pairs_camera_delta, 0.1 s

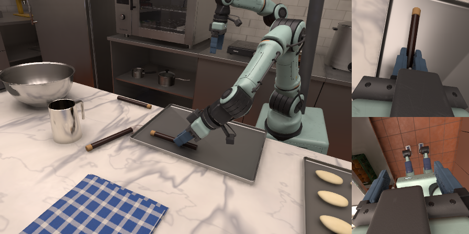R 197 -334 1136, -7 87 49, 43 -41 80, 94. L 15 71 741, -63 49 59, 43 -42 80, 17. Camera 448, 7 -87 -49

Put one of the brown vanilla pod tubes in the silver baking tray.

L: position x=+0 y=+0 z=+0 grip=+27
